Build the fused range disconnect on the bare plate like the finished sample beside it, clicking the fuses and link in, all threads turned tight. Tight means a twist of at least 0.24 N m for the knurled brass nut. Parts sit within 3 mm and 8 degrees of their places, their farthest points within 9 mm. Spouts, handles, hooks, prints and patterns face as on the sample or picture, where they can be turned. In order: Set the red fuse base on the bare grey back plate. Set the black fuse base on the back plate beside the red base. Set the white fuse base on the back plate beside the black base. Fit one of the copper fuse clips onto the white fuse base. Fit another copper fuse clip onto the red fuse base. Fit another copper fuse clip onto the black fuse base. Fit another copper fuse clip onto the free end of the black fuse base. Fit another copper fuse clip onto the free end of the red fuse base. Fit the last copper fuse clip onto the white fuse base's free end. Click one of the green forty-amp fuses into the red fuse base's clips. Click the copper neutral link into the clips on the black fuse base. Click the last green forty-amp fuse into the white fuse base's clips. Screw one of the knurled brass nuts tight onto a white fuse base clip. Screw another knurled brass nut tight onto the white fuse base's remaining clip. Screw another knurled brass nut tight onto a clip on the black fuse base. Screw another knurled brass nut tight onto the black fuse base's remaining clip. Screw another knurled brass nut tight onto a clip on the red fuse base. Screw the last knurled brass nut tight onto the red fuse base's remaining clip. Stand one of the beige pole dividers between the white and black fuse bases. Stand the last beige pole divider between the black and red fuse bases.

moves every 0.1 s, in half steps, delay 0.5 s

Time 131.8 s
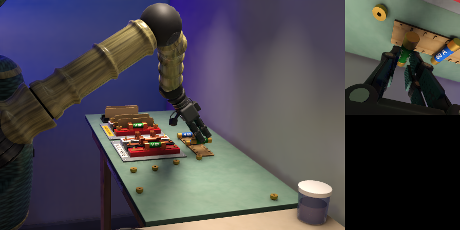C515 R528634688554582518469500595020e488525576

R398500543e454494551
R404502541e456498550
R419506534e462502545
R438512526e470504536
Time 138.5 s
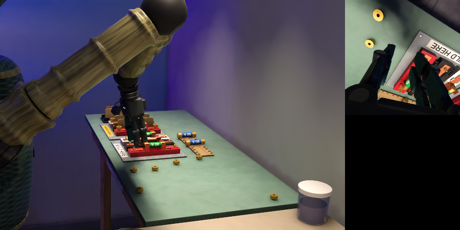C515 R470634646510599506449500586038e497521543

R500516497e507514505
hold
hold
hold
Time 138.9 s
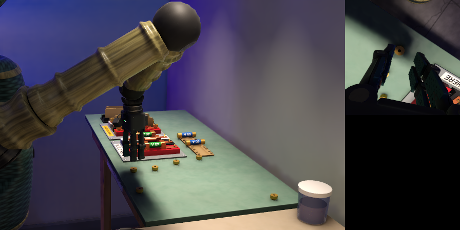C515 R469644635501600501446499584038e503528536

R502506499
R503514497
R503520497
R500520500500500500475
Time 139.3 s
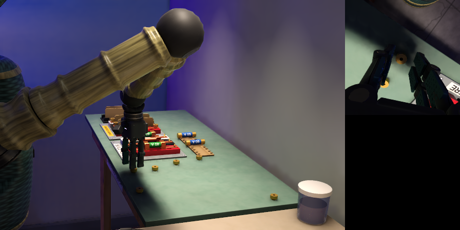C515 R469647634500600500445500584038e504530536

R498512501
R500504500
hold
R500500500
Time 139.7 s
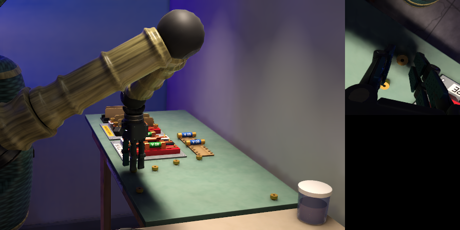C515 R470650633500600500445500584038e504531537

hold
hold
hold
R498500501500500500493
